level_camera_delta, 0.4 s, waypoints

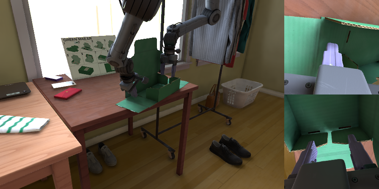R 163 345 1156, -1 100 1, -82 -1 58, 63. L -36 388 924, 19 85 49, 52 -51 69, 0. Base. Camera 429, 1 39 92, 100 -1 0

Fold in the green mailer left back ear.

R500507500499500500502 L419501506513500490500 B500500500
